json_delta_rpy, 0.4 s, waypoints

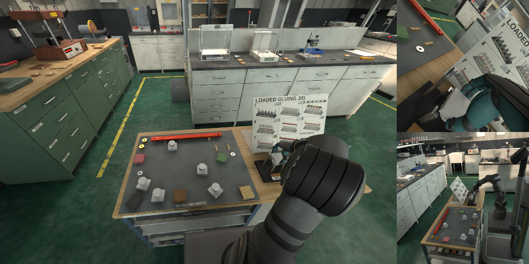R 408 -261 96, 0 0 -100, 100 -1 0, 45, tips 12 10 105, 18 68 105, 4 68 105. Base. Camera 23 150 631, 74 -8 -67, -10 -99 0

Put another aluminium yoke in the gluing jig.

{"arm": {"position": {"x": 1.1, "y": 1.0, "z": -6.5}, "rotation": {"roll": 0.5, "pitch": -0.1, "yaw": -0.5}, "grip": 0.38, "thumb": {"thumb_x": 1.7, "thumb_y": 17.8, "thumb_z": -2.2}, "index": {"index_x": -0.3, "index_y": -10.6, "index_z": -1.1}, "middle": {"middle_x": 0.0, "middle_y": -6.7, "middle_z": -1.1}}, "base": {"forward": 0.0, "left": 0.1, "turn_left": 0.0}}
